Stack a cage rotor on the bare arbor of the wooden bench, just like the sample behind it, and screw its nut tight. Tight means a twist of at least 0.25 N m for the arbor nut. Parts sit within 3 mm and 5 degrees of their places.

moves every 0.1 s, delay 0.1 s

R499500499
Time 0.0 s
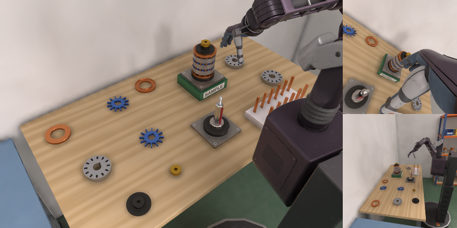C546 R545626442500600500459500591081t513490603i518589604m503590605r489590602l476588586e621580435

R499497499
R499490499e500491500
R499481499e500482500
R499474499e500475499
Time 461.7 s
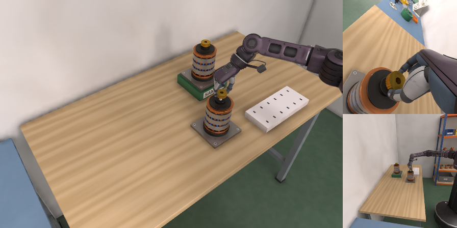C546 R544673446496600499408496461022t512516604i512562605m505538553r492536547l482535543e619625419

R501502498
R501502498t502517497
R501502498
R500501499
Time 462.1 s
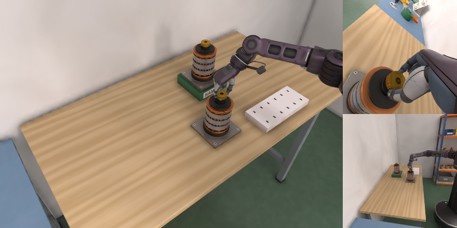C546 R544674446496600499408496461022t512516604i512561605m505538553r492536547l482535543e619626419

R500501499
R501501498
R501501498
hold
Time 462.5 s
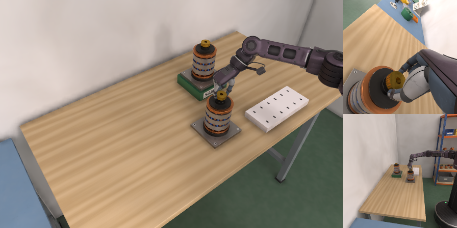C546 R544675446496600499408496461021t512516605i512562605m505538553r492536547l482535543e619626419

R501499499
hold
hold
R501499498
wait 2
R501499498500501500500
R501499498500506500500
R501499498500512501500
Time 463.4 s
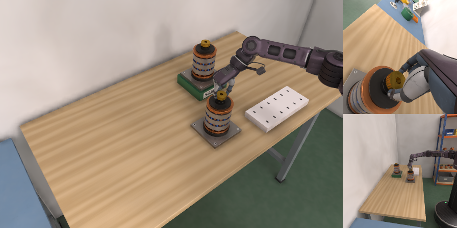C546 R544675446497600499408496462021t512516605i512562605m505538553r492536547l482535543e619626419

R501499498501522500500
R501500499501531500500
R501500499500539500500
R501500498500543501500
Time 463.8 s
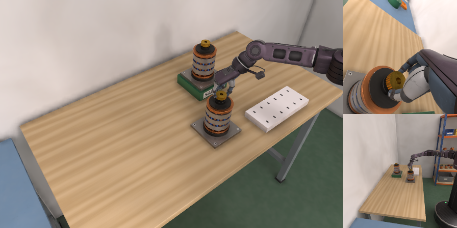C546 R543675446497600501401497487021t511516605i512562605m505538553r492536547l482535543e626625421

R500500498500544500500
R500500498500544500500t504516496
R500500499500544501500e494493498
R500500499500544501500
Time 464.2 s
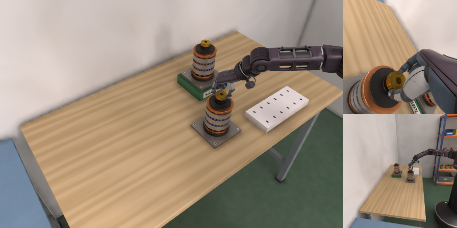C546 R543675446498600502410497543021t511516604i512562605m505538553r492536547l482535543e631622421

R500499499501541500500
R500499499501535500500
R500499498501524500500
hold
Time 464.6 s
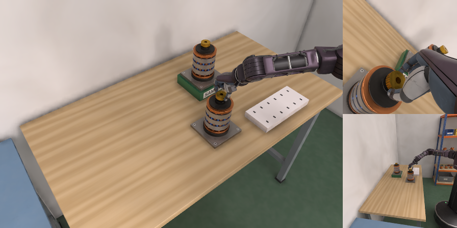C546 R543675446498600503445496583021t513516604i512562605m505538553r492536547l482535543e625620421

hold
hold
R500499499498500499500t501510498i501489498
R498499499496500498500t500502500i500498500
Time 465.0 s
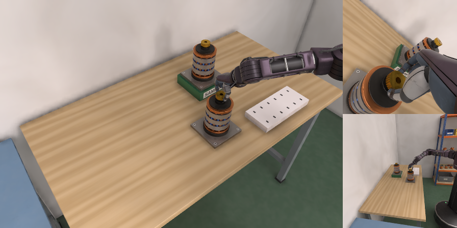C546 R543675446498600504453496588021t513516604i512562605m505538553r492536547l482535543e623621420

R487499496t500498500i500502500
R478499493t500497500i500504500
R489500489500500499500t501497500i500505500
R510500488m500499503r500500501l500499502
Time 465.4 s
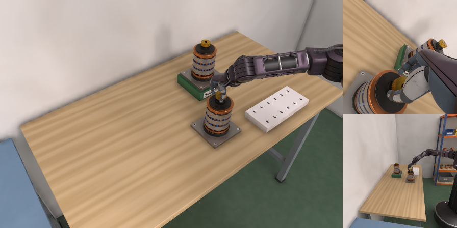C546 R538675444500600500453500588025t512513604i512565605m505538553r492536547l482535543e618620419

R529499494m500500505r500499503l500499503e527497506
R533498502m500500505r500498506l501498503e531496506
R528499511i500496500m500500505l501499504
R517499515i499489500
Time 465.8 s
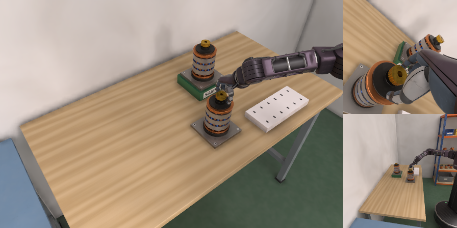C546 R547675444500600500453500588033t512511604i513576605m505537558r492534551l482533546e625620421

R498499515t500501500i500491500m500499502r500500502
R481500513i500498500m500499502l500500501
R470500505i500501500r500500502l500500501
R468500496l500500501
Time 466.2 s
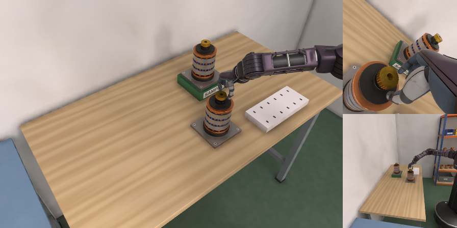C546 R545675450501600500453501588028t511511604i512566605m505536561r492534554l482533549e625620421

R475499487t505504500l500500501
R484499482t508510501
R501500482t506511500
R518500485t501504500
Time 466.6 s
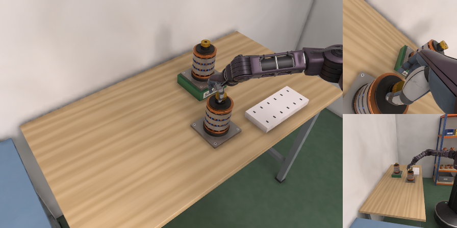C546 R537675445501600500453501588028t513511604i512567605m505536562r492534555l482533550e616620418

R530498493t499500500
R533498501
R527500510e525498504
R517500515t500499500i499489500e514499502
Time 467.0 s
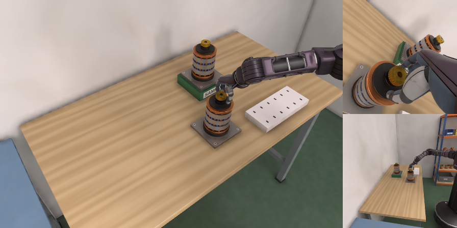C546 R547675444500600500453500588031t513512604i513576605m505536562r492534555l482533550e625620421

R499498515i500490500e495498499
R482500513i500498500
R470500505i500501500
R468500496
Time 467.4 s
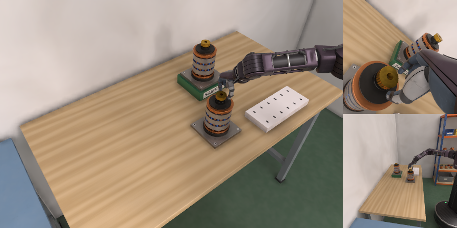C546 R545675450501600500453501588027t512511604i512565605m505536562r492534555l482533550e625620421

R474499486
R483499482t507510501
R501500483t505511500
R518500485t501503500
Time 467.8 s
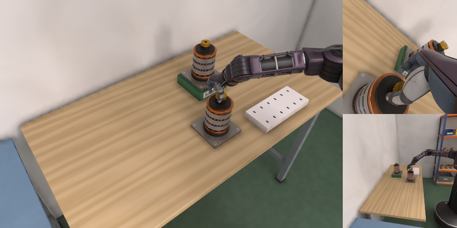C546 R537675445501600500453501588028t513511604i512567605m505536562r492534555l482533550e616620418

R531499493
R534498501
R527499511t499499500
R517499515i499489500e514497501
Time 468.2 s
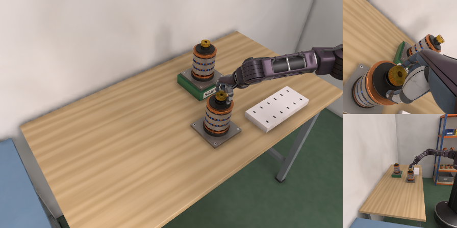C546 R547675444500600500453500588031t513512604i513576605m505536562r492534555l482533550e625620421

R499499515i500490500
R482500512i500498500
R470500505i500501500
R467500497
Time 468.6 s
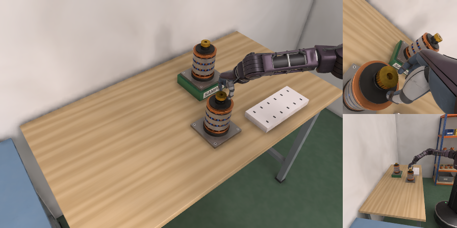C546 R546675449501600500453501588027t512511604i512565605m505536562r492534555l482533550e625620421

R474499487t504503500
R484499482t508511501i500501500
R501500482t506512500
R518499485t502504500
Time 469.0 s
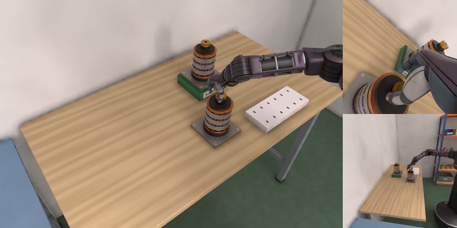C546 R537675445501600500453501588028t513511604i512567605m505536562r492534555l482533550e616620418

R530498493t499500500
R534498501t499498500
R527500511t499498500
R517500515i499489500e513497501
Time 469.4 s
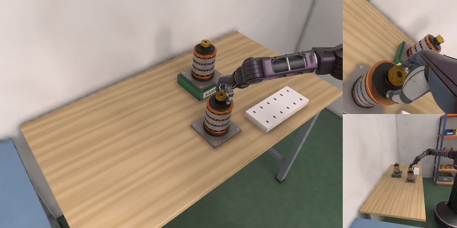C546 R547675444500600500453500588031t513512604i513576605m505536562r492534555l482533550e625620421

R498499515i500490500
R482499512i500498500
R470500505i500501500
R468500497
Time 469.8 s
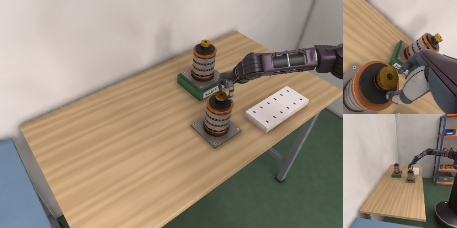C546 R545675449501600500453501588027t512511604i513565605m505536562r492534555l482533550e624620420

R474499487
R484499482t507511501
R501500482t505512500
R518500485t501504500
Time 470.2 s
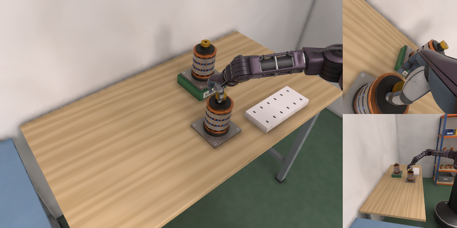C546 R537675445501600500453501588028t513511604i513567605m505536562r492534555l482533550e615620418

R530498493t499500500
R533498501t499498500
R528500511
R519499514i499490500
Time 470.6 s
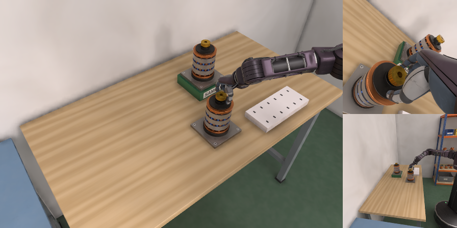C546 R547675444500600500453500588031t513512604i513576605m505536562r492534555l482533550e624620421

R509499510i500491500
Ri500498500
Ri500501500
hold
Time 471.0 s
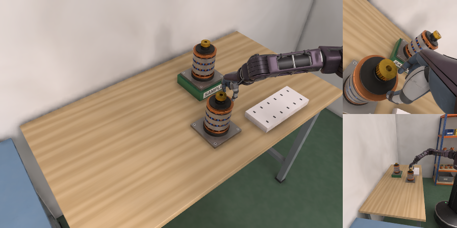C546 R550675448501600500453500588027t513512604i513566605m505536562r492534555l482533550e629620421

hold
R491499504500501501500e489498499
R480499508e479496496
R470499504
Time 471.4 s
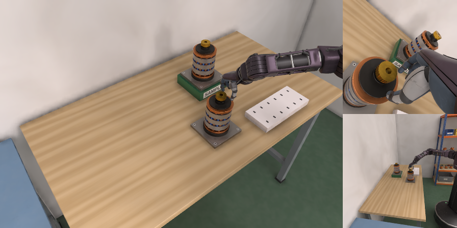C546 R548675449500600500454500589027t513512604i513567605m505536562r492534555l482533550e628620421

R468499496
R474498487
R483499482501500501500t508510501
R501500482t506512500
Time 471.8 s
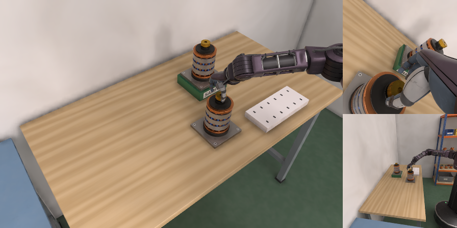C546 R538675447500600500454500589033t511506604i513567605m505536562r492534555l482533550e617620419

R518500485t502504500
R531499493t499500500
R533499501
R526500510i499496500
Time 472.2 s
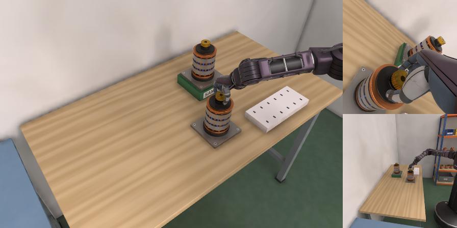C546 R544675443499600501454499589030t513513604i514574605m505536562r492534555l482533550e622620420

R516499515i499490500
R498498515i500491500
R482499512i500498500
R471500505i500501500
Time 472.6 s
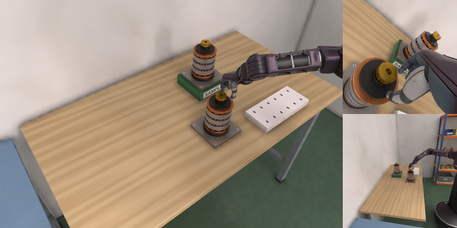C546 R548675449499600500454500589026t513512604i513565605m505536562r492534555l482533550e627620421

R469500496e469497493
R474499487
R483499482t508510501
R501500483t507511500
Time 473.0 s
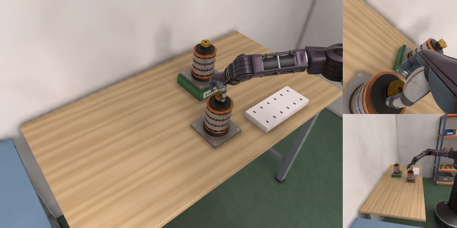C546 R538675447500600500454500589032t511507604i513567605m505536562r492534555l482533550e617620419

R518500485t502504500
R530499493t499500500
R533498501
R526499510
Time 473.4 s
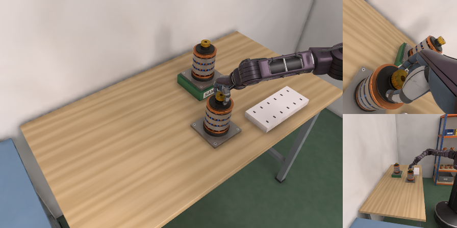C546 R544675443499600500453499589030t513513604i514574605m505536562r492534555l482533550e622620420

R517499515i499490500
R498499515i500491500
R482500513i500498500
R471500505i500501500
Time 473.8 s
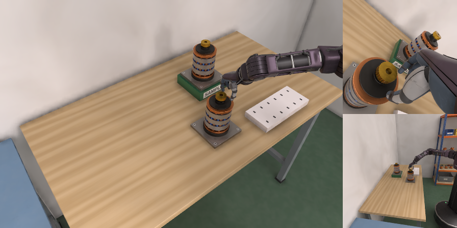C546 R548675449499600500454500589026t513512604i513565605m505536562r492534555l482533550e628620421

R468500496e467499493
R474499486e474498494
R483499482t508510501e487496496
R501500483t507512500
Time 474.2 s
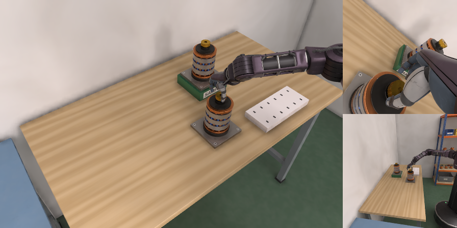C546 R538675447500600500454500589032t510507604i513567605m505536562r492534555l482533550e617620419

R518499485t502504500
R530499493t499500500
R533499501
R526500510t499498500
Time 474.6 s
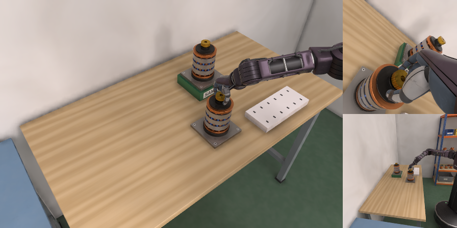C546 R544675443499600501454499589030t513513604i514574605m505536562r492534555l482533550e622619420

R517500515i499490500
R499499515i500491500
R483499513i500498500
R470499505i500501500
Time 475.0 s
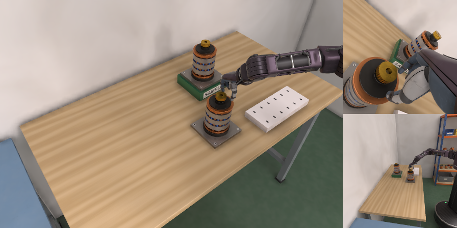C546 R548676449499600500454500589027t513511604i513565605m505536562r492534555l482533550e627620421

R467500496
R473499487
R483499482t508511501
R501500482t506512500e504496501
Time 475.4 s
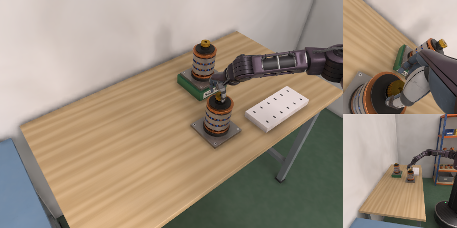C546 R538675447500600500454500589032t511506604i513567605m505536562r492534555l482533550e617620419

R518500485t501504500e520496505
R531499493t499500500e528498507
R534499501e532501507
R527500510t499498500e524501504
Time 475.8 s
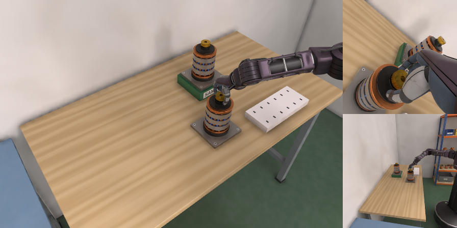C546 R544676443499600501454499589030t513513604i514574605m505536562r492534555l482533550e622619420

R516500515i499490500
R498499515i500491500
R482498513i500498500
R470500505i500501500
